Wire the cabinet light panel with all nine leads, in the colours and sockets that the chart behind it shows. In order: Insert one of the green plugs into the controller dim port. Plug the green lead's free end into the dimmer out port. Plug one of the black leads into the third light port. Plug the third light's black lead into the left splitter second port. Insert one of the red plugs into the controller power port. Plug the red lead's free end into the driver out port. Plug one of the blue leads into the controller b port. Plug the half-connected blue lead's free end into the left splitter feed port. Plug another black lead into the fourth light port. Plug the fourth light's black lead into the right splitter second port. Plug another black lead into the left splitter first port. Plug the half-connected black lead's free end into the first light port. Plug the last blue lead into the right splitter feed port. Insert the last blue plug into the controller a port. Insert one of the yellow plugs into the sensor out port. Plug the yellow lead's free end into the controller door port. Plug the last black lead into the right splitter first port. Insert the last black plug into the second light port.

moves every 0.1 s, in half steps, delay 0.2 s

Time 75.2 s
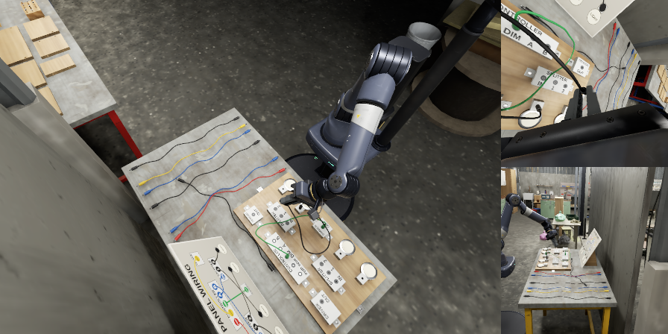C560 R534709329440580506421439512011e591612391

R594502415443532489500
R594506415445530485500
R594512415451528482500
R589524418455526482500
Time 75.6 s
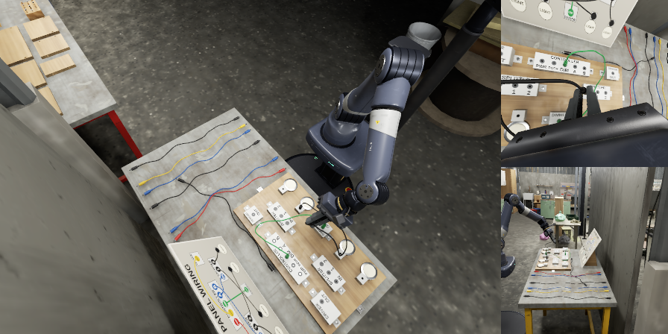C560 R552709312442581487426454549011e598612389

R568558429461524480500
R544586443466520480500
R510594460473514485500
R484582472483510491500
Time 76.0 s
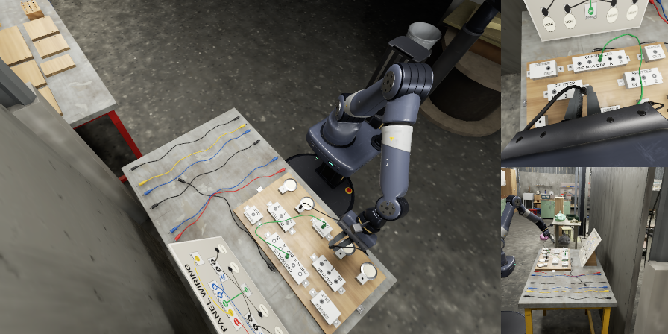C560 R572718293450581470435488575011e603617380

R476560482493504495500
R480538488
R488520495
R493508499
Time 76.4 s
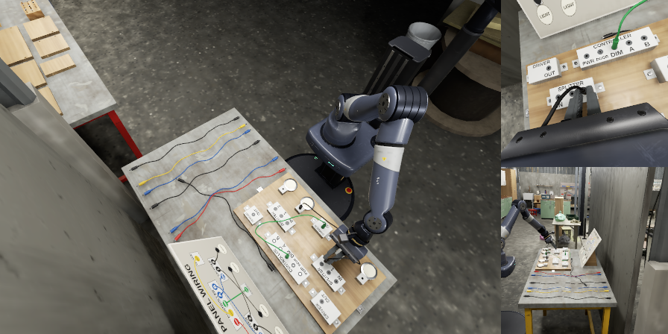C560 R570734287453581464440500580011e601625369

R496504500
hold
hold
hold
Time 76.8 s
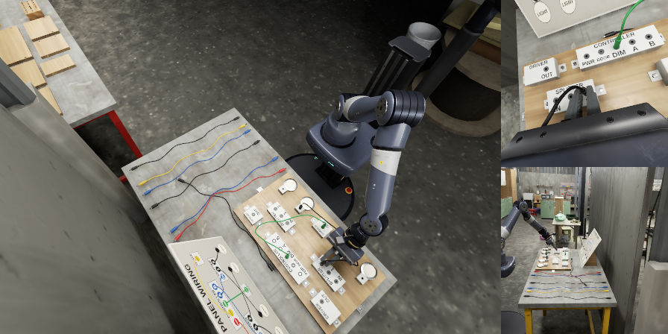C560 R569736286453581464440500580011e600627367

hold
R501498502499500498500
R502500499
R500502500
R501506502
R501508502
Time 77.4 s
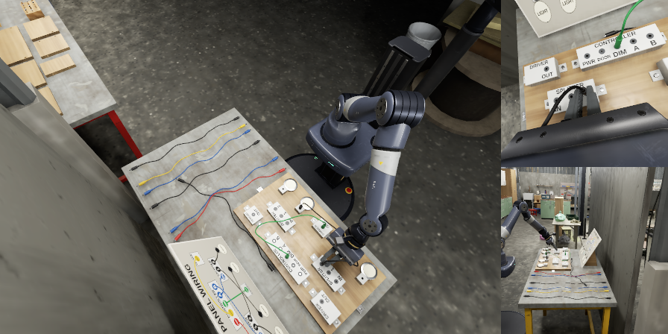C560 R569736286453581464440500580011e600628366

R501508502
R499508503
R499514503
R498520501
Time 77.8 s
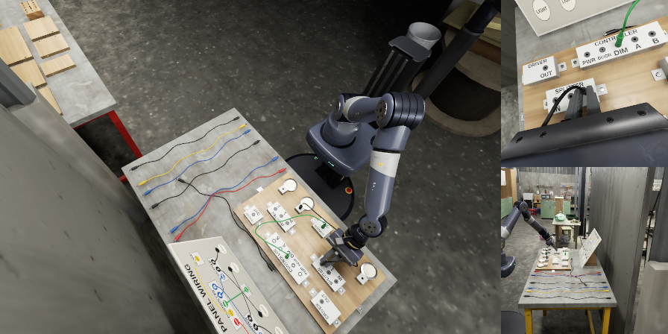C560 R569738286453581464440500580011e600628366

R497528499
R497526499
R496526498
hold
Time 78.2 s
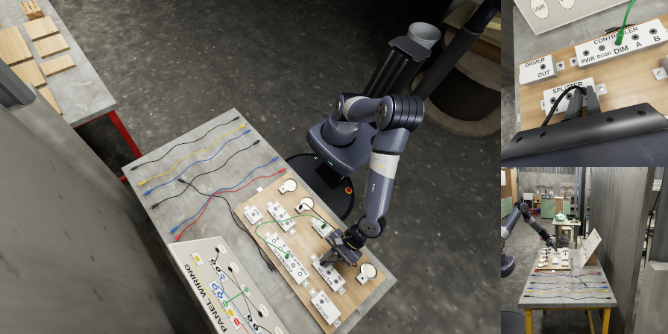C560 R569740286452580464440500580011e600630364

R497522499
R500510500
R501500502
R501496502
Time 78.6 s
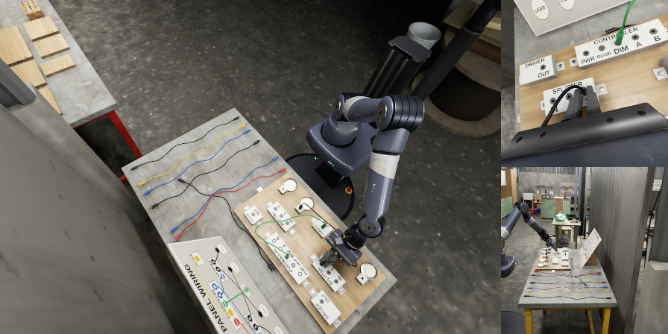C560 R569740286452580463440500580011e600630364

hold
hold
R501496502499500498511
hold
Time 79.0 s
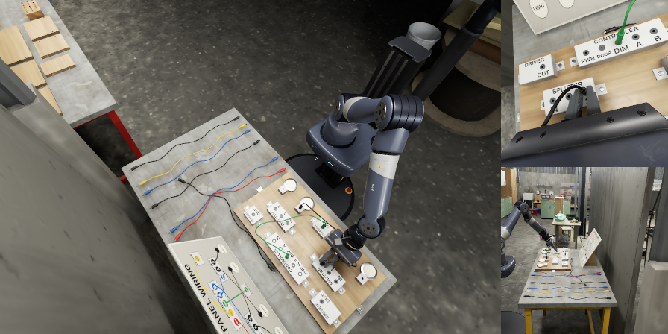C560 R569740286453581464440500580011e600630364

hold
hold
R503496501498500501500
hold
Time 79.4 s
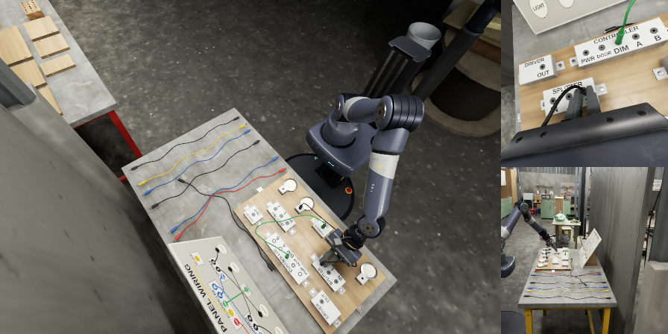C560 R569740286453581464440500580013e600629365

hold
hold
hold
hold
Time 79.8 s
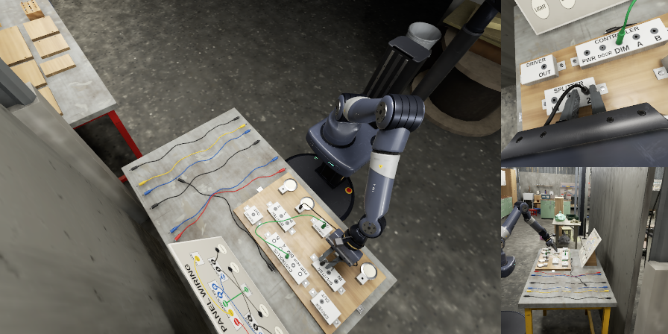C560 R569739286453580464440501580022e600629365

hold
R506480510
R515456519502500499500
R519430526505502493500
R514418533510502485500
R492422560515502478500
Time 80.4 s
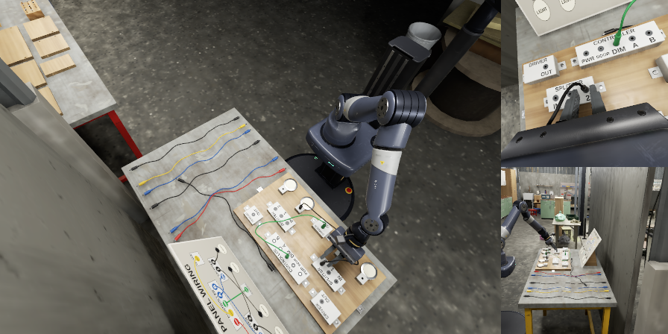C560 R570737287453581464440500580022e601626368

R471442587520502470507
R457466607523502464500
R453484616526502460500
R452494619529504458500
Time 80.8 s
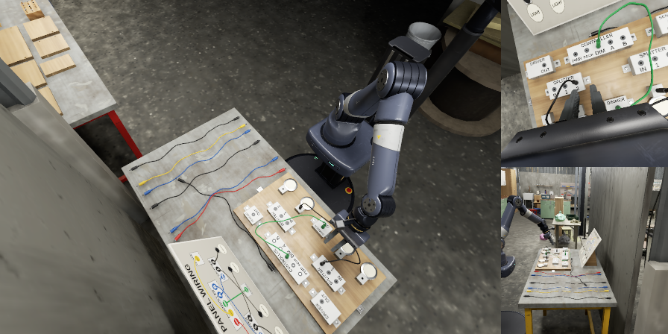C560 R569720300466590474441501581027e598615383

R452498622530504455500
R452500619531504453500
R452502622532504452500
R452502622532504452500
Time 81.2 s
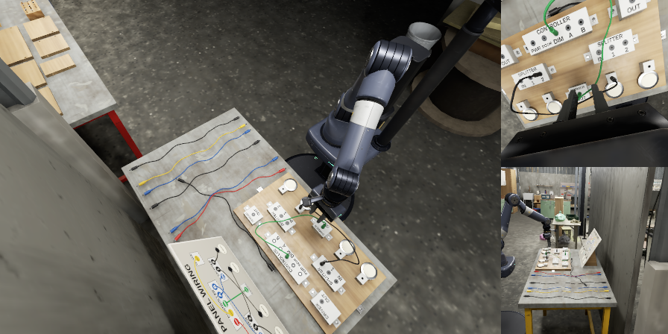C560 R559717324495600493444503582029e590611394

R451500620533504454500
R451504620533504454500
R452510619532502454500
R452518619529502458500
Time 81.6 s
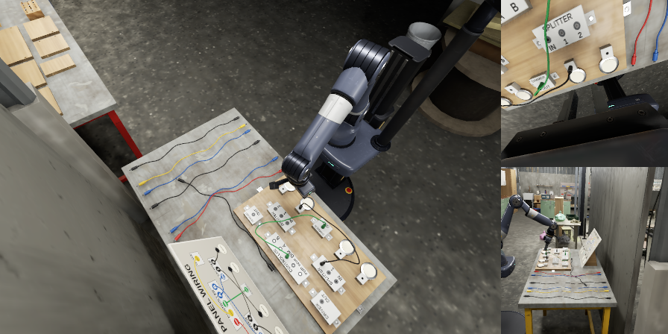C560 R549717350530594515447503585029e576614395

R454532613528504461500
R464560594526502465500
R477582568522502469500
R493590548517502477500
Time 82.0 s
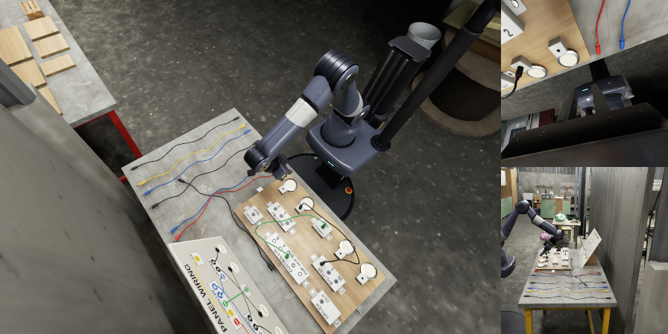C560 R539721374558575532450502587029e558624395

R504578532513500486500
R511560519
R513540511502500499500
R510520506500500500500
